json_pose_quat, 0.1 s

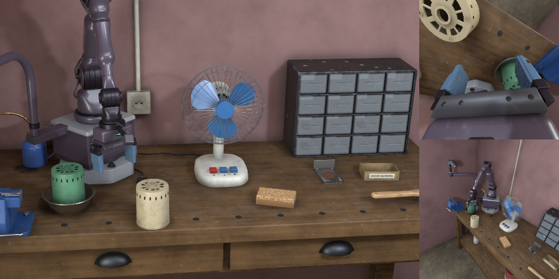R 278 -190 166, 5 -1 -100, -17 -98 0, 94. Camera 1542 -1402 923, -57 73 -37, 79 62 1
{"arm": {"position": [0.278, -0.190, 0.166], "rotation": [0.003, 0.996, -0.087, 0.023], "gripper": 0.094}}

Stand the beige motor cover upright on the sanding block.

{"arm": {"position": [0.324, -0.171, 0.163], "rotation": [0.003, 0.998, -0.052, 0.033]}}
